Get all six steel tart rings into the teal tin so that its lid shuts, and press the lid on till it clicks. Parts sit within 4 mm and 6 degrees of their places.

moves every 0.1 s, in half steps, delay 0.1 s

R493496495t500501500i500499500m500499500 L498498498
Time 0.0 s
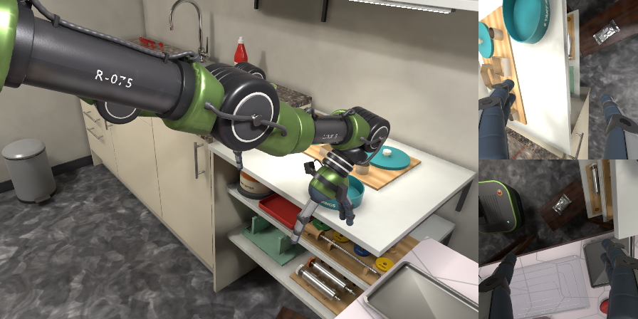C530 R552639409500600500587500549126t500425646i512574647m488574647e501552369 L521638495542588523423548457126t500575645i512426647m488426647e435579447

R499498494501504496500t500509500i500491500m500491500 L493502491500500498500
R509500493501510492500t500512500i500488500m500488500 L487506480503502496500
R524504492501520484500t500511500i500489500m500489500 L474514463503504494500
R538506490502532478500t500510499i500490499m500490499 L462520447506506491500
R545506485502540474500t500511500i500489500m500489500 L452522437506506489500
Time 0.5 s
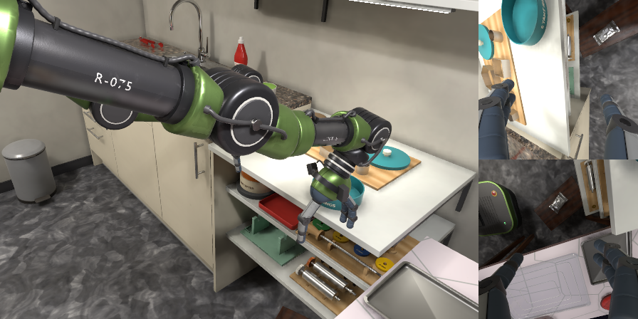C530 R555640409504600500590496544106t500437646i512561647m488561647e501554368 L519640492544587524424550458126t500575645i512426647m488426647e433582445

R546506477500546476500t500511500i500489500m500489500 L444524432506506489500
R547504473500548476500t500512500i500488500m500488500 L441522429506506491500
R547502475500550476500t500511500i500489500m500489500 L439520431503506492500
R547502475502550476500t500511500i500489500m500489500 L436518433503506492500
R545500475504550476500t500503500i500497500m500497500 L434516434503506494500
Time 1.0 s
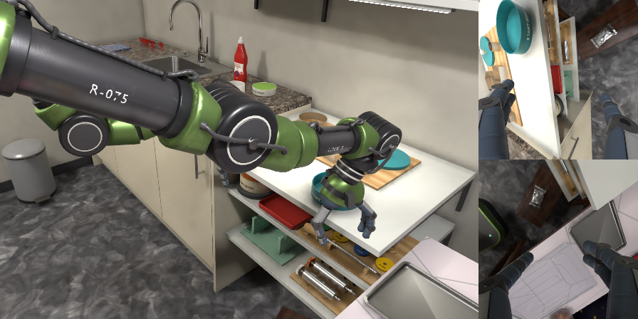C530 R564641405518598497597483519076t500453646i512546647m488546647e501558364 L510644481549583525425555463126t500575645i512426647m488426647e418594435

R543498475506550477500t500512498i500490499m500490499 L432514436503508494500
R538496476506550479500t500503500i500498500m500498500 L429512437
R538494476508550479500t500513498i500490499m500490499 L429512437501506496500
R537494474507552481500t500498500i500501500m500501500 L427512439501506496500
R535492475509552481500t500497500 L427510441500506498500
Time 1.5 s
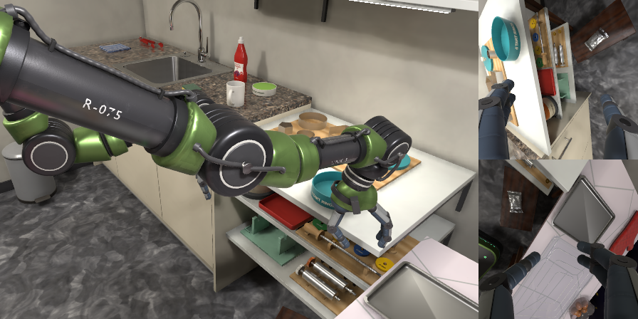C530 R574641401531595491593467483052t500466645i512535646m488535646e500564360 L496647468554581524426559467126t500575645i512426647m488426647e402601426

R531492475511552484500t500494501 L426510443500506498500
R529490474513552484500 L426508443500506500500
R525490472513552486500 L424508445500506500500
R523490473512552488500 L424508445500506500500
R521488473514552488500 L422508446500506502500
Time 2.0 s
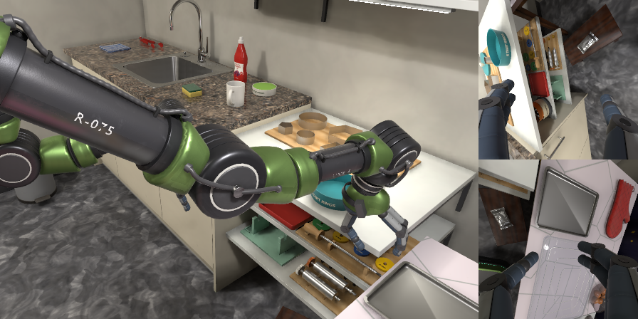C530 R580640396537592485578461450060t500461645i512538646m488538646e498569355 L483649457555580522425559470126t500575645i512426647m488426647e386604419

R518488475516552490500 L421508448500506502500
R516488474515552492500 L421508450497506504500
R512488476517552495500 L421508452497506504500
R512488478517552495500 L421508452497506506500
R512488480519552497500 L418510454499506506500
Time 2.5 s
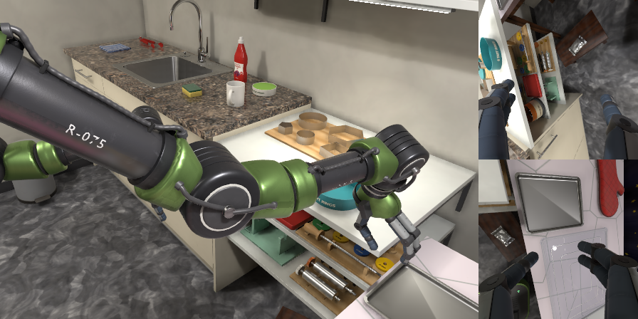C530 R584638391536592482554464424060t500461645i512538646m488538646e496574350 L468651447555582519423558473126t500575645i512426647m488426647e371604413

R510490479518552499500 L418510454499506506500
R509488481520552501500 L416510456497506508500
R507490483520552503500 L418510458497506508500
R509490485522550504500 L416510458496506510500
R508490487521550506500 L416512459496506510500
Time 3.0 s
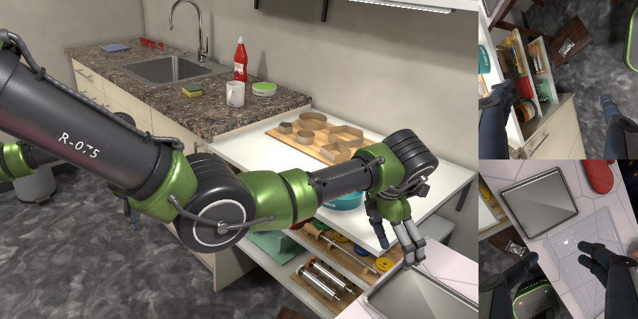C530 R586636388529594482524474406060t500461645i512538646m488538646e494576347 L453653439552584516420554475126t500575645i512426647m488426647e357601409

R508490489521550506500 L415512461496506510500
R508492489523550508500 L415514463496506512500
R508492491523548510500 L417512464498506512500
R509492493524548512500 L415514465498506514500
R509490497524548512500 L415514465498506514500
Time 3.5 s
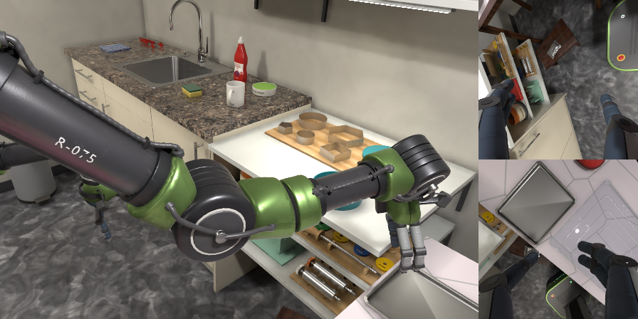C530 R587635386519597488493489401060t500461645i512538646m488538646e495577344 L437655432546588512415548477126t500575645i512426647m488426647e344596406

R511490498524548512500 L414516467496506513500
R510490500526546514500 L414516469496506513500
R510490500526546514500 L414516471496506513500
R510490500524540514500 L423514475498504514500
R508490499518534511500 L436512481498504512500
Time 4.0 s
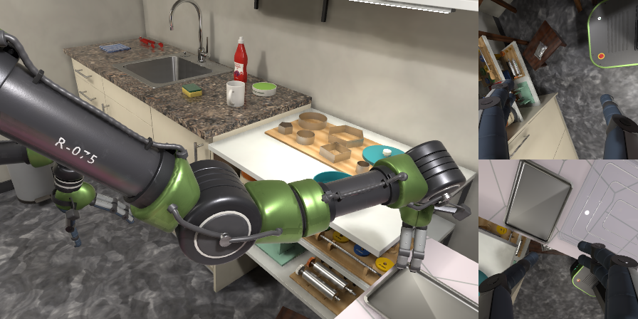C530 R589633386508600500463503407060t500461645i512538646m488538646e497576342 L421658426538592509410539480126t500575645i512426647m488426647e332591405

R506492501513522506500 L458508487
R502496500508512503500
L488502496
R498498500
hold
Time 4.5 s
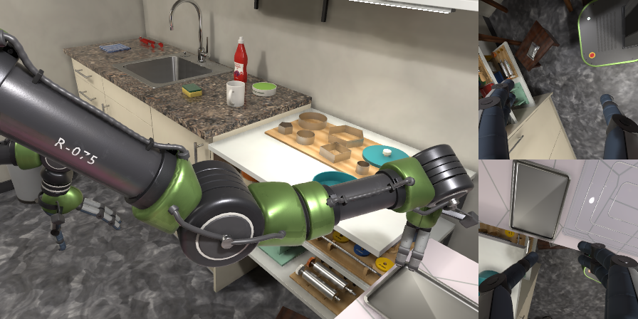C530 R590633386504600507452508413060t500461645i512538646m488538646e497576340 L414660424535594508409535481126t500575645i512426647m488426647e327587405

hold
hold
hold
R496498499
L496500499
hold
R496496499
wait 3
R498500500
R498510500e502510500 L498510498e504514501
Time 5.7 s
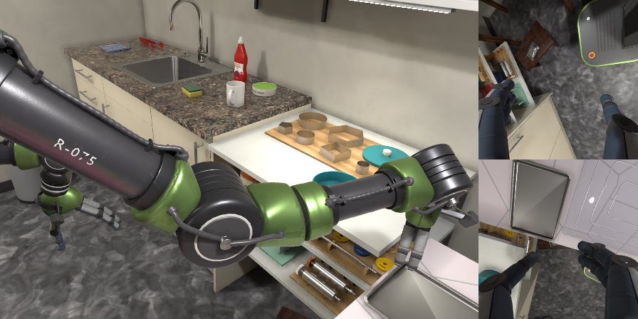C530 R590632386504600507452508413060t500461645i512538646m488538646e497576340 L414660424535594508409535481126t500575645i512426647m488426647e327587405

R498526500e502526500 L498528498e504530501
R498546500e502544500 L498548498e504548501
R498560500e502554500 L500562500e504558499
R498568500e502558500 L500568500e504562499
R498564498e502558500 L500564500e504562499
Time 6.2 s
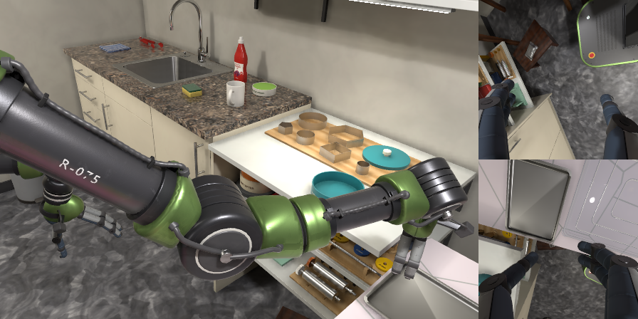C530 R590639386504600507452508413060t500461645i512538646m488538646e497581340 L414667423535594508408535481126t500575645i512426647m488426647e327593405

R498550498e500558500 L498550500e502560498
R498530498e500542500 L498532500e500544498
hold
hold
hold
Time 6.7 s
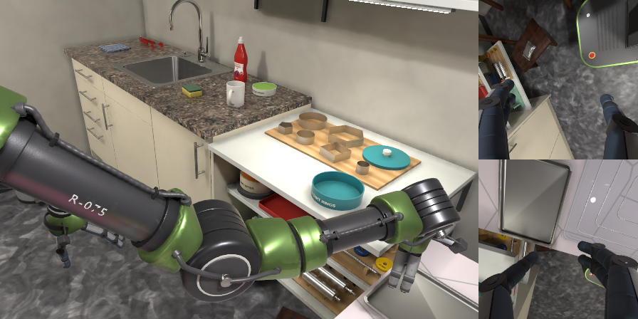C530 R590647386504600507452508413060t500461645i512538646m488538646e497591340 L414675424535594508409535481126t500575645i512426647m488426647e327602405

hold
hold
B504506503
B512516507
L498500502 B521528512
R498500512 B528537517
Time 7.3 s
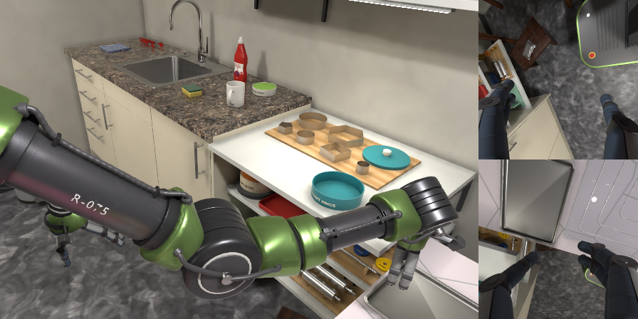C530 R590647388504600507452508412060t500461645i512538646m488538646e498591344 L414675425535593508409535480126t500575645i512426647m488426647e327603408

B533545521
B536551523
B538553524
B537552524
L497498495500500500500 B535548522
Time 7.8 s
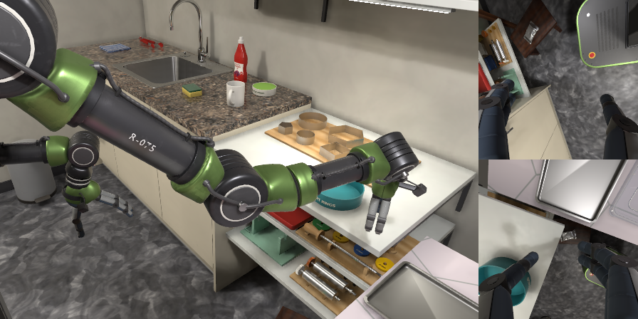C530 R590648434503600507459507409060t500461645i512538646m488538646e501591381 L412675457534594510410535473126t500575645i512426647m488426647e327603431

R497498495 B530541519
B524532515
B516522511
B508511505
B505504502
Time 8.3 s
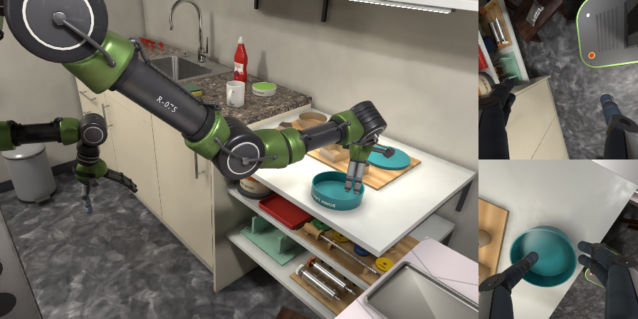C530 R587648472503600507465507407060t500461645i512538646m488538646e502592412 L408675483533594512412535467126t500575645i512426647m488426647e324602452

B511504503
B521509507
B532515510
B541520512
B549523514
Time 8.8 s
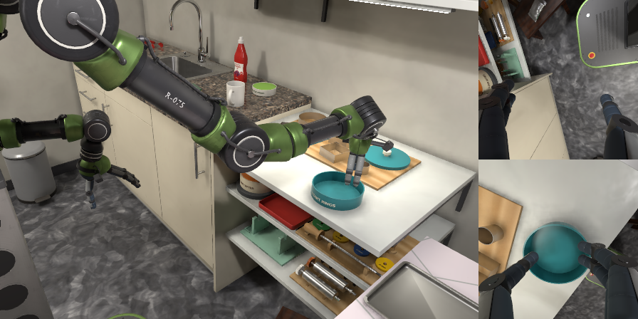C530 R590647481503600508467509406060t500461645i512538646m488538646e506591422 L410674489533593514413536466126t500575645i512426647m488426647e328603458

B554525516
B558527517
B559528518
B559528518
B558527518
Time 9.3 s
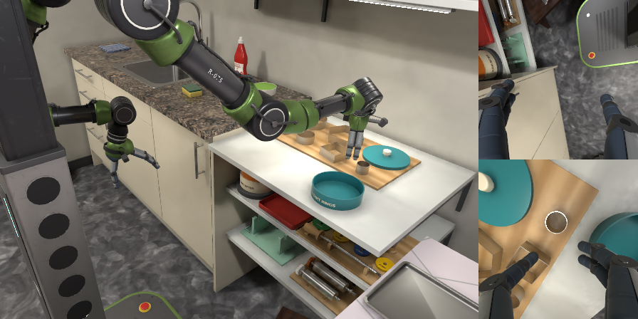C530 R600648521502600507472508404060t500461645i512538646m488538646e519591456 L420675519532594515415535461126t500575645i512426647m488426647e339603482

B556526517
B551524515
B544521513
B536517511
B527512508
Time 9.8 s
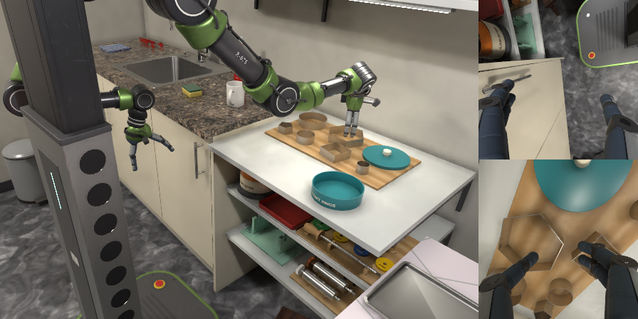C530 R607648561502600507478507403060t500461645i512538646m488538646e530592490 L427675548531594516417535456126t500575645i512426647m488426647e349602506

B517507505
hold
hold
hold
R498502498 L500504498 B501500500
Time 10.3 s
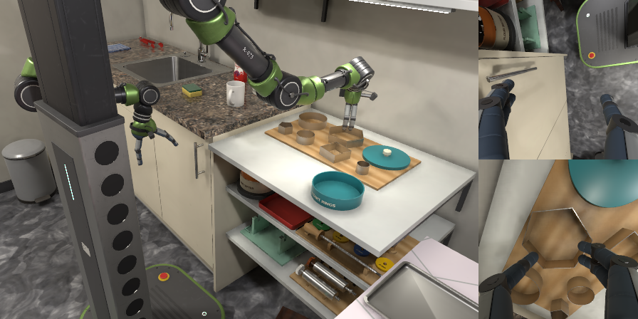C530 R608648571502600507479507402060t500461645i512538646m488538646e532592500 L429675556531594517418535455126t500575645i512426647m488426647e351602513

R500516502e504510503 L502516502e506518501
R501528504e502524502 L501528504e504530501
R500532502e500532500 L500530502e500534500
Re500526500 L496520497
hold
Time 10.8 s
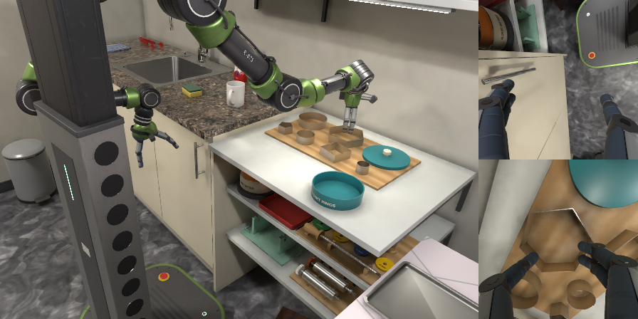C530 R609651572502600507479507402060t500461645i512538646m488538646e533594501 L429678556531594517418535455126t500575645i512426647m488426647e352606513

hold
hold
hold
hold
L500500500
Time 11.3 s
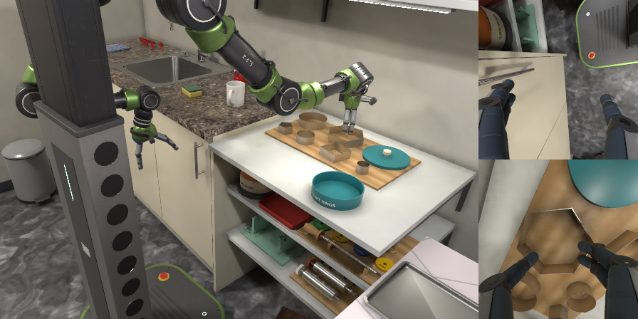C530 R608652571502600507479508402060t500461645i512538646m488538646e533596500 L429679556531594517418535455126t500575645i512426647m488426647e351607513

R498500502
R502508512
R506520523
R508534526
R507546521
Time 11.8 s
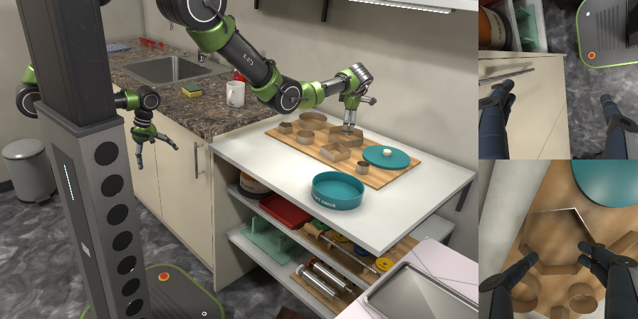C530 R609653573502600507479508402060t500461645i512538646m488538646e534595502 L429679556531594517418535455126t500575645i512426647m488426647e352607513

R504548513
R501544504
R498530500
hold
hold
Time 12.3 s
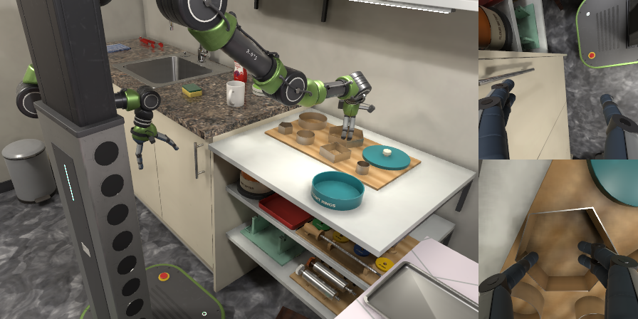C530 R610662576501600507479508402060t500461645i512538646m488538646e537590505 L429679556531594517418535455126t500575645i512426647m488426647e352607513

hold
hold
Rt500491500i500511500m500511500
Rt500480500i500517500m500517500
Ri500516500m500516500
Rt500487500i500512500m500512500
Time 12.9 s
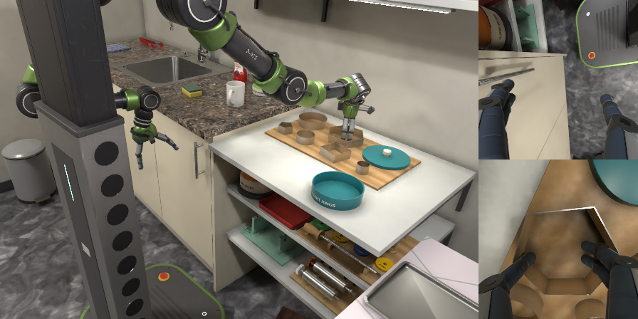C530 R610662576502600507479508402069t500456646i512543647m488543647e537590505 L429679556531594517418535455126t500575645i512426647m488426647e352607513

Rt500487499i500511499m500512499
Rt500480497i500515498m500516498
Rt500475494i500518496m500519496
Rt500473493i500519496
Rm500519495
Ri500519495
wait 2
R498486500
R498472500
R500454500
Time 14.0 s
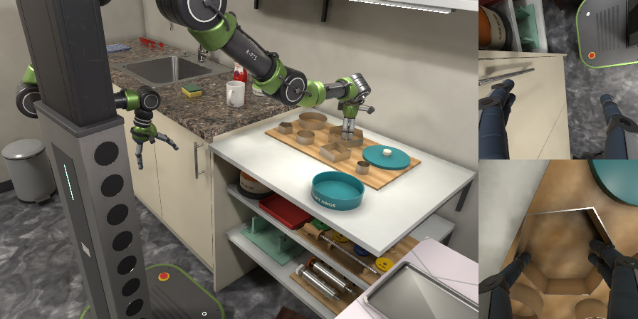C530 R610662576502600508479508402089t500448647i512555648m488554648e537590504 L429679556531594517418535455126t500575645i512426647m488426647e352607513

R498440498
R494432487
R489432470
R478446436500502500500
R469460404500504500500
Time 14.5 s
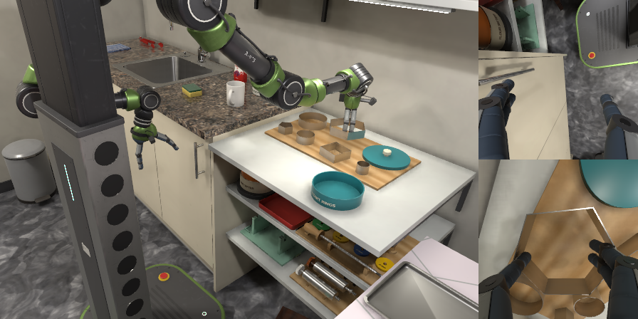C530 R610654575502600508479508402089t500448647i512555648m488554648e535593503 L429679556531594517418535455126t500575645i512426647m488426647e351607513

R460478376500506502500
R454488361500506502500
R451494354500508502500
R452498352
R452498352498506500500
